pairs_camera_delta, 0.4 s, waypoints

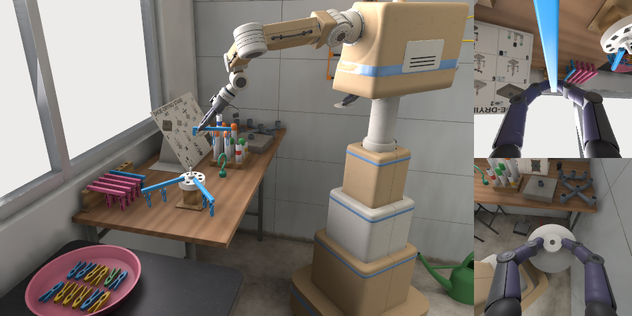R 527 -273 1731, -74 54 40, 22 -37 90, 26, tips 0 -23 146, 0 20 147. L -141 -120 1382, -63 72 27, 4 38 -92, 5, tips 0 12 145, 0 -9 146. Base. Camera 648, -1 -92 -38

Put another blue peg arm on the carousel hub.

R: position x=-2 y=+0 z=-1 rotation rx=+0.1 ry=+0.0 rz=-0.1 grip=-15 thumb thumb_x=+0 thumb_y=+7 thumb_z=-2 index index_x=+0 index_y=-11 index_z=-4 | L: position x=-2 y=+2 z=-1 rotation rx=+0.1 ry=+0.1 rz=-0.1 grip=-5 thumb thumb_x=+0 thumb_y=-32 thumb_z=-20 index index_x=+0 index_y=+44 index_z=-35 | base forward=-2 left=-10 turn_left=-0.2
